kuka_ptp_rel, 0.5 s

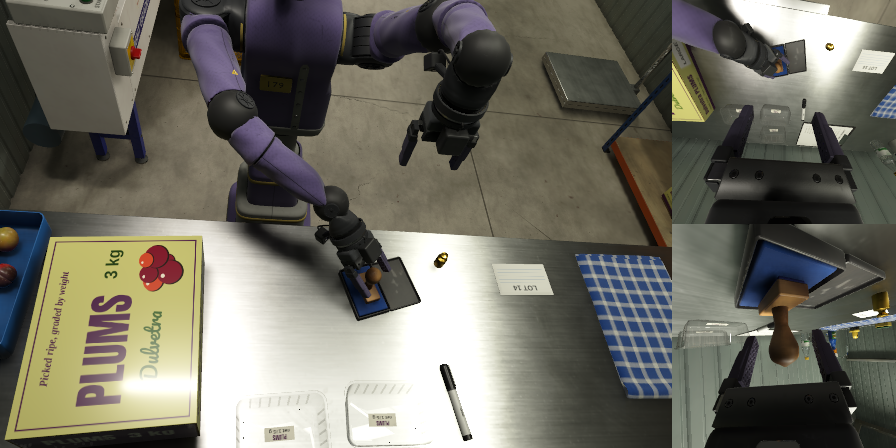R joints 95 -10 -120 61 -107 21 -137, 455 183 70, 46 57 -68, -78 62 0, 62. L joints 143 17 -139 40 141 -110 11, 411 197 368, 0 0 -100, 0 100 0, 68. Torso joints 410. Camera 876 -58 876, -55 17 -82, 5 98 18

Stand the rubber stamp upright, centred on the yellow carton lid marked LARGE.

R: PTP_REL {A1 0.08, A2 -0.02, A3 0.03, A4 -0.11, A5 1.04, A6 0.11, A7 -0.99}
R: GRIP(0.1)
